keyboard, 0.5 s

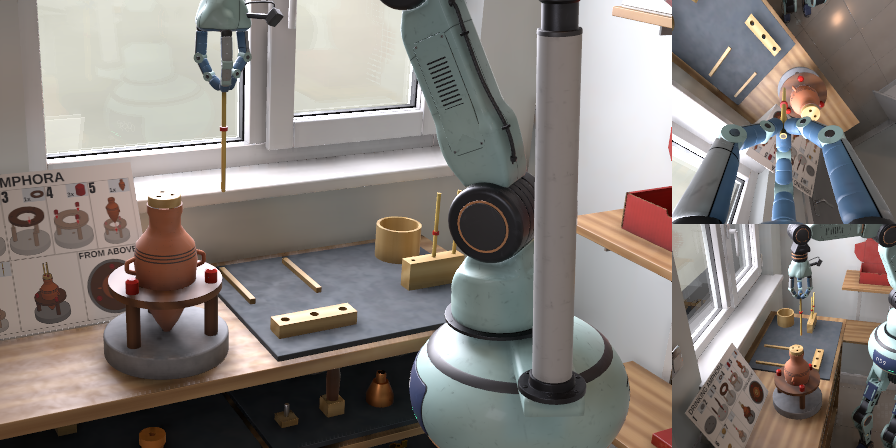R -174 352 1609, 1 100 -1, -72 0 -69, 3, tips 0 -10 146, 8 4 146, -8 4 146. Base. Camera 830, 1 35 94, 100 -4 0

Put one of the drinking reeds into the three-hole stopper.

> a89 r37 s58 x3
